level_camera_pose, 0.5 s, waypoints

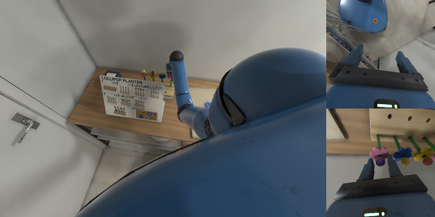R 63 677 676, -5 92 38, -99 -1 -11, 40. L -237 751 -103, 0 100 0, -82 0 -58, 94. Base. Camera 864, 0 87 50, 100 0 0
R516669419495592538401499489040 L441688224500600500418500442094 B500500500

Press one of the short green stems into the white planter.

R516667419
